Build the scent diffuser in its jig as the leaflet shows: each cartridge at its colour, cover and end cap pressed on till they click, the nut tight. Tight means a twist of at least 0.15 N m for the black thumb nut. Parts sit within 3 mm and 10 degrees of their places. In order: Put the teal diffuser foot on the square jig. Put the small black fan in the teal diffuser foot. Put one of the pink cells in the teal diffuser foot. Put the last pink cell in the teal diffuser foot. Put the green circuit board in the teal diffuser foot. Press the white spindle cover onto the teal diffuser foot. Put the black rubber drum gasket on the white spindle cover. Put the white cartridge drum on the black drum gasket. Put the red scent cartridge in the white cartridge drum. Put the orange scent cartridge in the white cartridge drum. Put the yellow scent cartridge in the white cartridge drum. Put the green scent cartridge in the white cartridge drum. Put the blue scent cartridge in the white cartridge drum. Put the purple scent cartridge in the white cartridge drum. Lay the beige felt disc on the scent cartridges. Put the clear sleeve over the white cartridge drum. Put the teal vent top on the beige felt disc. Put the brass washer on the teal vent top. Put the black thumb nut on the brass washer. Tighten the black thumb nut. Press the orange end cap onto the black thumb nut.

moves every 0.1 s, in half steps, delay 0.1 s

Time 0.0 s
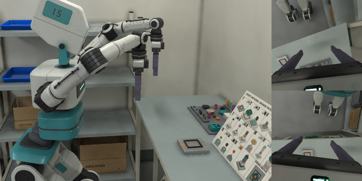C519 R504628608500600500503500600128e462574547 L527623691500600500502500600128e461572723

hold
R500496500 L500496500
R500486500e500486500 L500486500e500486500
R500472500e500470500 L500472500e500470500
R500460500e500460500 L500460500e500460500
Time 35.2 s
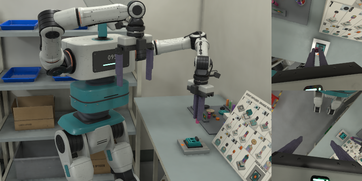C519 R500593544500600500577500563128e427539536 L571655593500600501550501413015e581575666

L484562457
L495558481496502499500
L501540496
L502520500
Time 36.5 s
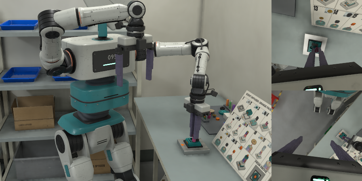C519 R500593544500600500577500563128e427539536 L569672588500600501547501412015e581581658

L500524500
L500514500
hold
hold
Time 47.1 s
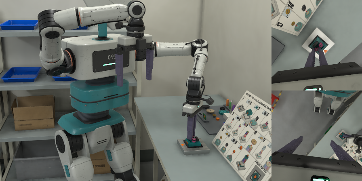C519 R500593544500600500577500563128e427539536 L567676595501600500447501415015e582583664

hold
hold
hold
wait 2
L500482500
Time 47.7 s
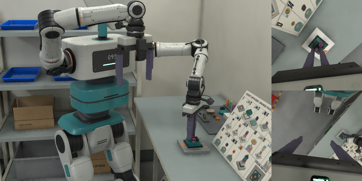C519 R500593544500600500577500563128e427539536 L567677595500600500447500415021e582583664

L502462500500498500500
L503438505500492500500
L504422513500480500531
L512434530500456500500e498472542
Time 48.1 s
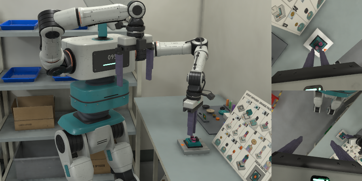C519 R500593544500600500577500563128e427539536 L567669595501600500450500414021e582581666

L518460545500434500500e497482550
L522484558500416500500e497500564
L527496564502404500500e495506566
L529500567502400502500
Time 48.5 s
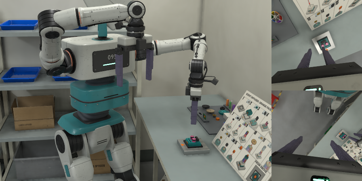C519 R500594544500600500577500563128e427539536 L570659605501600500495500400052e581577678

L527500566500400502500
L527500566502400500500
L527500566502398500500
L527500566502398500500
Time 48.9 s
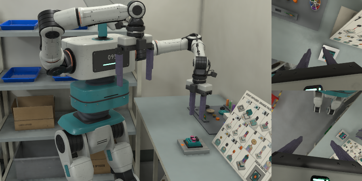C519 R500593544500600500577500563128e427539536 L577658620500600500566500425052e578581694

L527500566502400500500
L527502566502400500500
L527500566500400500500
L527500568502400500500
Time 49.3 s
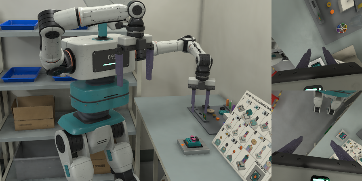C519 R500593544500600500577500563128e427539536 L583659636500600500600500503052e570587712

L527500566502400500500
L529500567502400500500
L529500567502400500500e462526541
L527500566502400500500e462528541
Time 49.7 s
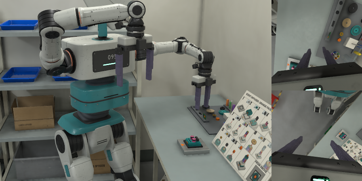C519 R500593544500600500577500563128e427539536 L589658649500600500576501565052e564590721

L527502564500400500500e463524535
L524512560502410500500e468518530
L521526551502422500500e473518522
L515548534502446498500
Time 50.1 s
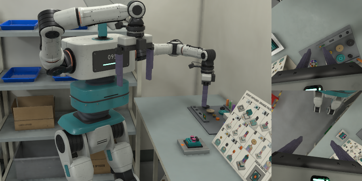C519 R500593544500600500577500563128e427539536 L594659664499600499512501599052e556596728

L509564519500470498500
L503556508500488500500
L502536502
L500518500
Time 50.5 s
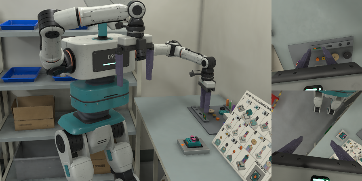C519 R500593544500600500577500563128e427539536 L596671669500600500484500599052e553597730

hold
hold
hold
hold
L500514500
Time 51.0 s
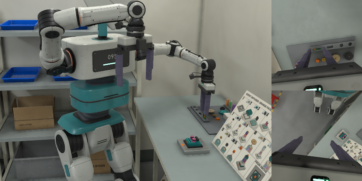C519 R500593544500600500577500563128e427539536 L596673669500600500484500599052e553597730

L498526500500498498500
L500530500
L500526500500500500500
L500514500
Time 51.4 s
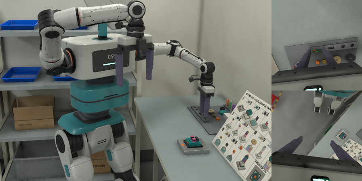C519 R500593544500600500577500563128e427539536 L596679669500600500483500599052e554596730

hold
hold
L500500500500500500476
hold
hold
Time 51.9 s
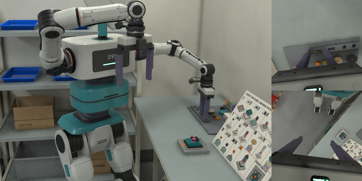C519 R500593544500600500577500563128e427539536 L596680669500600500484500599052e554596730

hold
hold
hold
L500484500
L498464498e496510501
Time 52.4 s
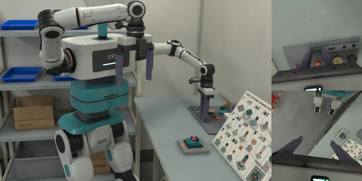C519 R500593544500600500577500563128e427539536 L596679669500600500484500599039e554596730

L494438487
L488422470
L474434438
L462454408
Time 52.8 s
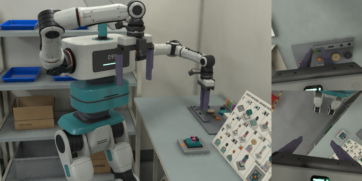C519 R500593544500600500577500563128e427539536 L594665664501600500483500599039e554597730

L454470393499500504500
L451478386
L451480386
L449480384e554452402
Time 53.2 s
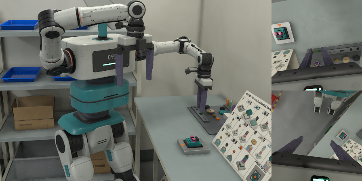C519 R500593544500600500577500563128e427539536 L583658637499600500483500599039e571586711

L449482384498502502500e547450395
L453480385497502504500e536452388
L451482386
L453482387
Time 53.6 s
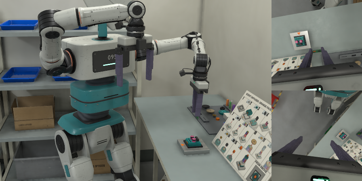C519 R500594544500600500577500563128e427540536 L572654612498600500484499599039e580576686

L456494393498500502500
L460510406
L473538436
L487558464
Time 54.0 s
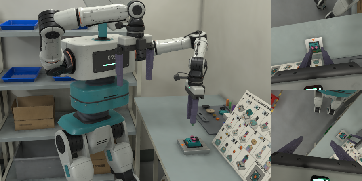C519 R500593544500600500577500563128e427539536 L564657592497600500484499599039e581574664

L498554486
L500538498e501510492
L500520502
hold
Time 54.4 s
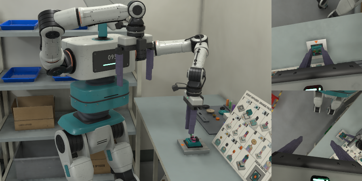C519 R500593544500600500577500563128e427539536 L563665590497600499484500599039e581577661

L502500500
hold
hold
hold
L500510500
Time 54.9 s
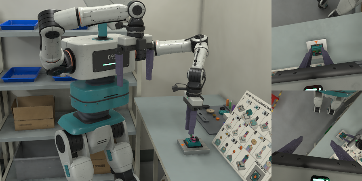C519 R500593544500600500577500563128e427539536 L564665590497600499484500599039e581577661

L500522500
L500528500
L500528500
L500522500
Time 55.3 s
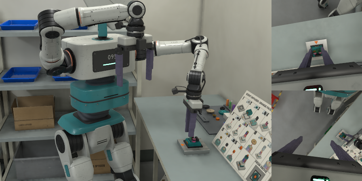C519 R500593544500600500577500563128e427539536 L564670590497600499484500599039e581579660

L500516500
hold
hold
hold
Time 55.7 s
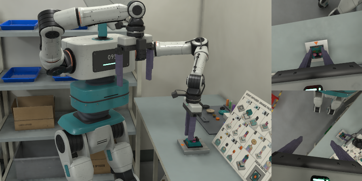C519 R500593544500600500577500563128e427539536 L563673590497600499484500599039e581580659

hold
L500508500
L500514500
L500516500
L500514500
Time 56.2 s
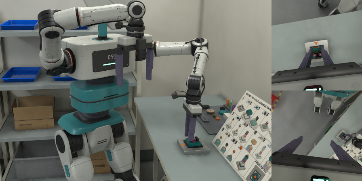C519 R500593544500600500577500563128e427539536 L563675590497600499484500599039e581582659

hold
hold
hold
L500502500500500502510
L500502500500500502506
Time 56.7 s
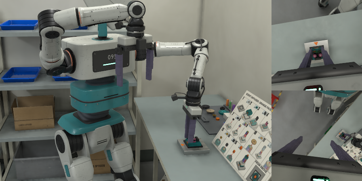C519 R500593544500600500577500563128e427539536 L563676590497600499484500599039e581582659

hold
hold
hold
L500498500
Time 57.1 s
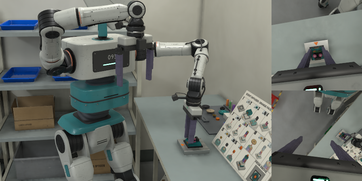C519 R500593544500600500577500563128e427539536 L563676590496600499484500599045e581582659

hold
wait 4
L500484500
L502462502
L509432509e499466522
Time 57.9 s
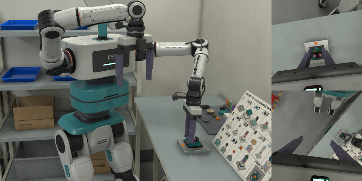C519 R500593544500600500577500563128e427539536 L564674590496600499484500599045e581581660

L523414525500500498525
L545426553502502498500
L566452578502502500500
L580470592
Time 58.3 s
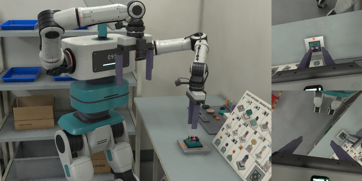C519 R500593544500600500577500563128e427539536 L571658598497600499485500599045e581576675

L585478599500502498500e488510601
L585480599
L585480599502502498500
L587482599
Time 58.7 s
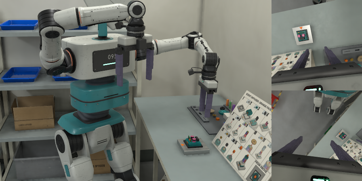C519 R500593544500600500577500563128e427539536 L589652620498600498486501599070e577580697

L589482599502502498500
L589482599
L587482601
L587480599503502496500
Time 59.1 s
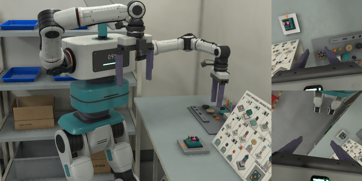C519 R500593544500600500577500563128e427539536 L608648642498600499487501599070e572584709

L587480599
L587484599
L584492594503500496500
L566520576
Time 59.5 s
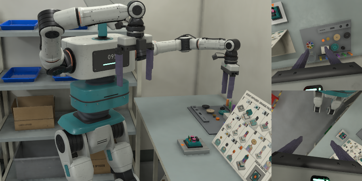C519 R500593544500600500577500563128e427539536 L624644661498600499488501599070e570586713

L547552553
L528580528502502498500
L513594510
L502596500
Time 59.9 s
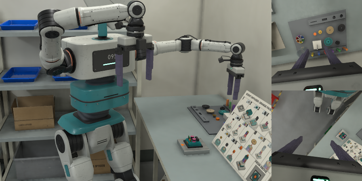C519 R500593544500600500577500563128e427539536 L634654674499600499489501599070e570587712

L500586498
L500564500
L502540500
L502518500
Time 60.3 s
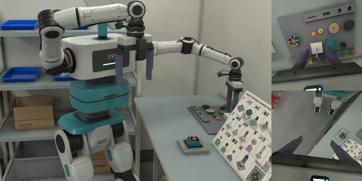C519 R500593544500600500577500563128e427539536 L635673674499600500489500599070e571588710

L500506500
hold
hold
hold
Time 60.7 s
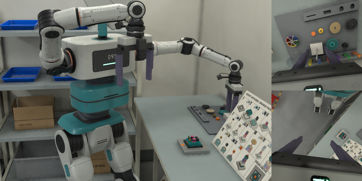C519 R500593544500600500577500563128e427539536 L635675674500600500489500599070e572589710

L500516500
L498532500
L500538500
L500532500
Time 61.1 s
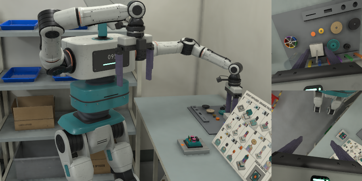C519 R500593544500600500577500563128e427539536 L634680674500600500489500599070e572589709

L500518500
hold
hold
L500500500500500498476
hold
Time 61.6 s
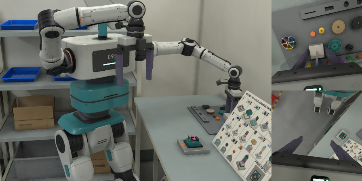C519 R500593544500600500577500563128e427539536 L635683674500600500489500599070e573590708

hold
hold
hold
hold
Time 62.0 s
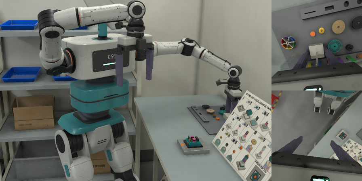C519 R500593544500600500577500563128e427539536 L635683674501600500489500599057e573590708

hold
hold
L500482500
L498460498
L489434488
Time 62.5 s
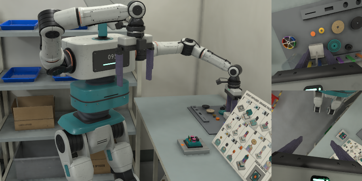C519 R500593544500600500577500563128e427539536 L635679674501600500489500599057e572589710

L476420472500498502500
L453434443
L433458416
L422474405
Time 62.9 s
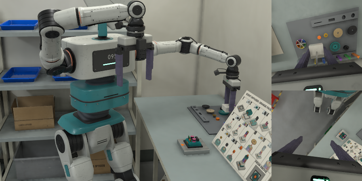C519 R500593544500600500577500563128e427539536 L625665662501600500488500599057e570588713

L419482400500498502500
L417486398
Re498500500 L415486397500498502500e522484457
L417484398500498502500
